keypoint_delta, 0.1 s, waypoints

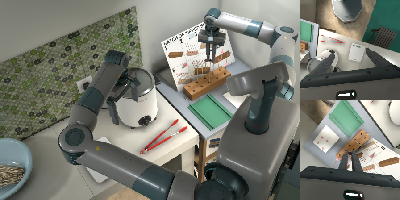R 217 1296 1456, 0 100 0, -94 0 35, 15. L -182 1107 971, 0 100 0, -53 0 -85, 128. Base. Camera 1518, -6 74 68, 100 8 0

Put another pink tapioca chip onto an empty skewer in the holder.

R500502500496499501504499498 L500500500500501499500500499 B500500500
